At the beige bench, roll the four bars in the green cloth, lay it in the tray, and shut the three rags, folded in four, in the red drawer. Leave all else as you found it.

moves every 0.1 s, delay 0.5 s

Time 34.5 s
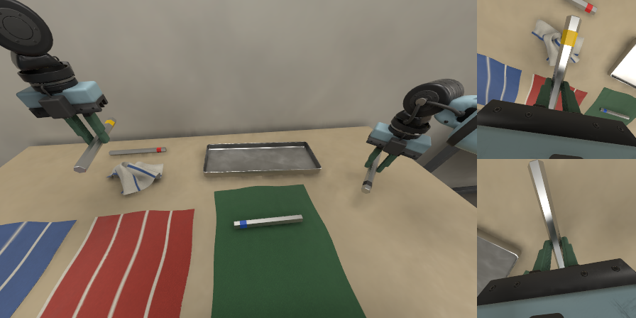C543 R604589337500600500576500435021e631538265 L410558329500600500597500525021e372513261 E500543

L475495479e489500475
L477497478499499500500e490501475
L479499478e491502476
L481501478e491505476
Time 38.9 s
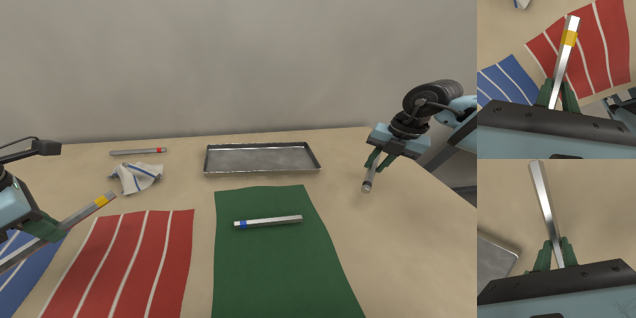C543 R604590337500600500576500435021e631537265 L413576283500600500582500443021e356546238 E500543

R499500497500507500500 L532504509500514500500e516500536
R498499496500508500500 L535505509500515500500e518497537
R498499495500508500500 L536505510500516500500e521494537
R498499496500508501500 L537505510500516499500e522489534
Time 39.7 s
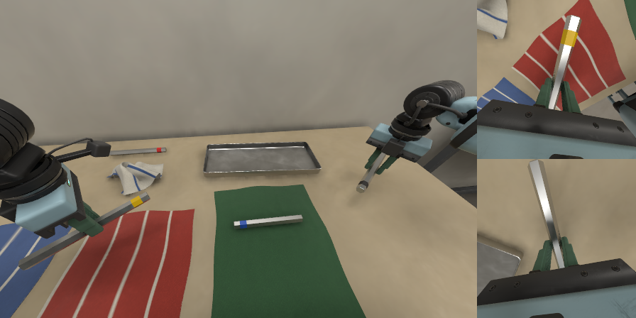C543 R603590335500600500566500425021e632537263 L432579288500600500564500423021e366548261 E500543

R499499496500508500500 L542506503500510500500e535495530
R498500496500508500500 L544506501500506499500
R498500496500508500500 L545506500500505499500
R498499496500508500500 L545507500500505500500
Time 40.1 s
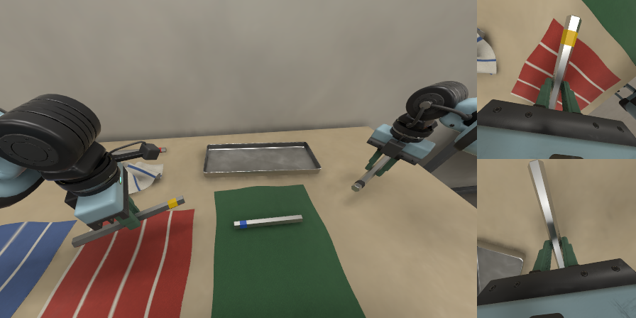C543 R602590333500600500556500417021e632537262 L448581292500600500543500410021e377545276 E500543

R499499496500508500500 L545507500501506500500
R499499496500508500500 L545506499501506499500
R498499495499508500500 L545506499500505499500
R498499496499508500500 L545506500500505500500
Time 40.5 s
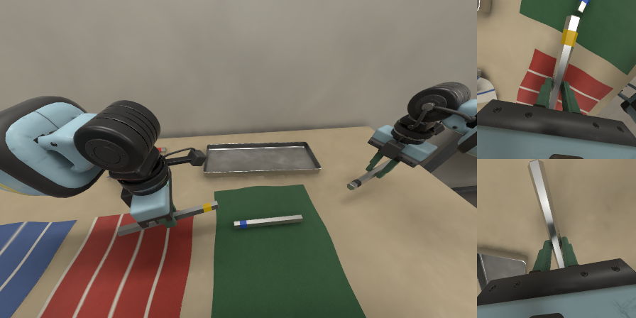C543 R602590331500600500545500411021e633537261 L467584294500600500531500405021e394544289 E500543

R499500496500508500500 L546506500500505500500e545499509
R499500496501508500500 L546507500500506499500e544499506
R498499496500508500500 L543509500501506499500
R498499496500508500500 L539511500501505500500
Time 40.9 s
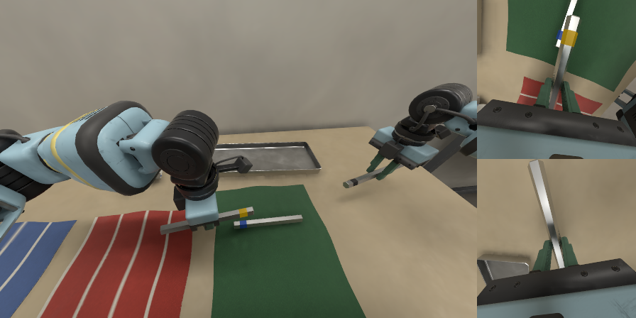C543 R601590329500600500533500406021e634538260 L487587294500600500522500402021e414546297 E500543

R498499497500507500500 L530515501
R499500497500506500500 L521518501500501499500
R499499498500504500500 L512516500
R499499499500502500500 L505511500
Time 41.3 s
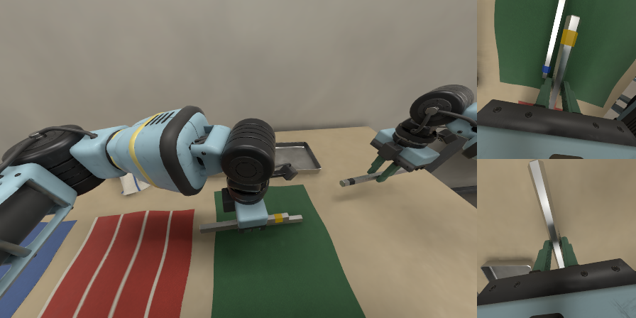C543 R600590328500600500521500402021e634538259 L508591294500600500514500401021e434546300 E500543

L502505500
L500502500
hold
hold
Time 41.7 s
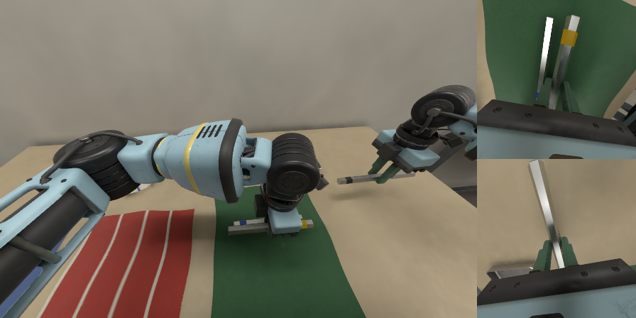C543 R600590326500600500511500401021e635538258 L520598294500600500510500401021e443550300 E500543

L500503500
L500507500
L500511500
L500513500500499500500
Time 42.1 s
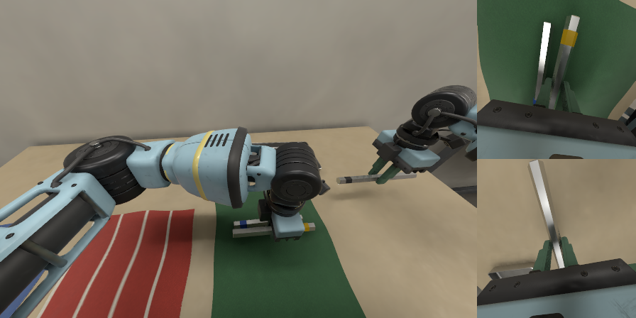C543 R600589326500600500510500400021e635538258 L521600294500600500510500401021e444551300 E500543

L500511500
L499507500
hold
L500500500
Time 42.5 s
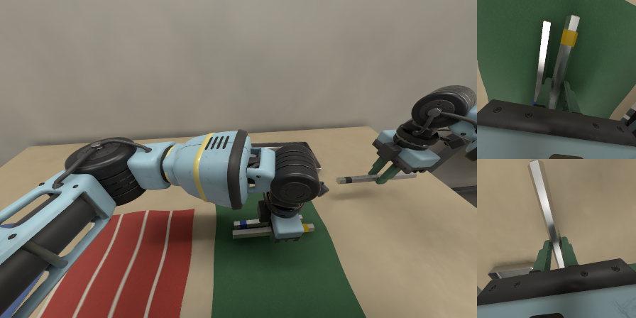C543 R600590326500600500510500400021e635538258 L521603294500600500510500401021e444553299 E500543

hold
hold
L500500499500500501510
L500500499500500501505
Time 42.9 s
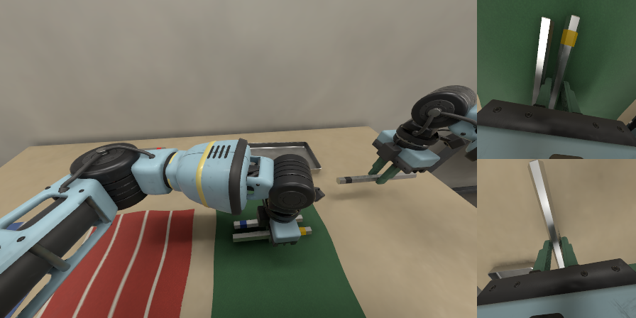C543 R600590326500600500510500400021e635538258 L521607294500600500511500401021e443555299 E500543

L500500500
hold
hold
hold
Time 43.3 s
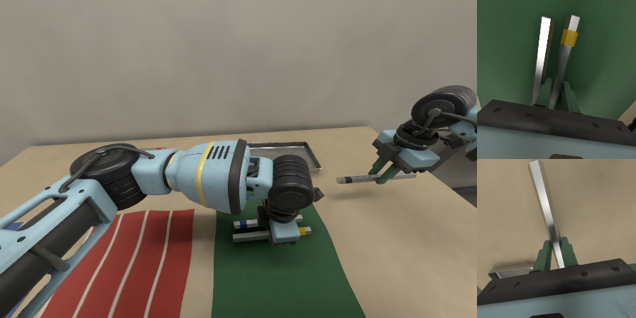C543 R600590326500600500510500400021e635538258 L521607294500600500511500401028e444555299 E500543

hold
R497499498 L500492500
R492499497 L500483500
R486499496 L499472500e499481502
R481500494 L497465501500500500519
R478500493 L489469506
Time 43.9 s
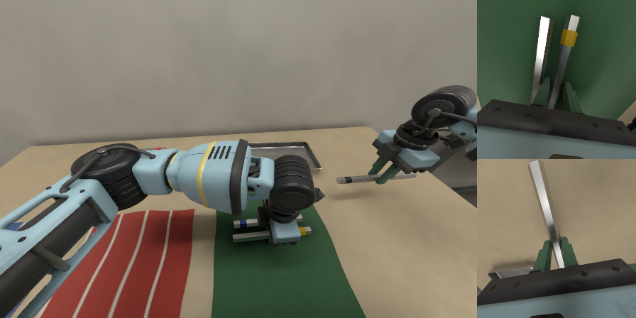C543 R600590326500600500510500400021e635538258 L521607294500600500511500401026e444555299 E500543

R476500492 L479477511
R474500492 L467486518
R474500492 L459495522
R474500492e494497509 L457498523
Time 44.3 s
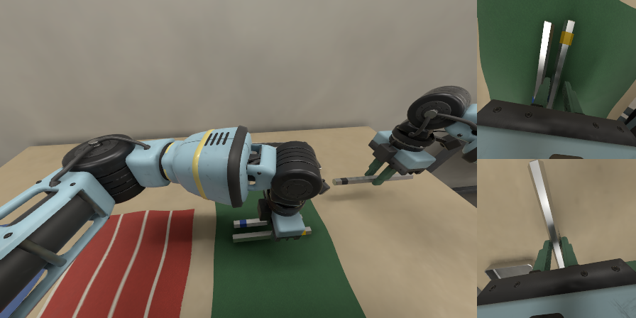C543 R594589324500600500510500400021e634538259 L520595294500600500511500401026e444547300 E500543

R475500492e493495510 L457498523
R476500492e494495508 L457498523
R476500492500500501500 L458498523
R475499493 L458498524500500500500
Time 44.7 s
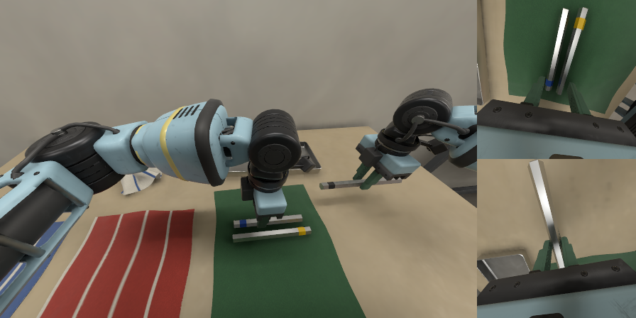C543 R583590321500600500510500400021e632538262 L507589301500600500511500401045e430545300 E500543

R475501492 L457499524
R475500492 L457497524
R476500492 L458499524
R476500492 L459501526501500500500
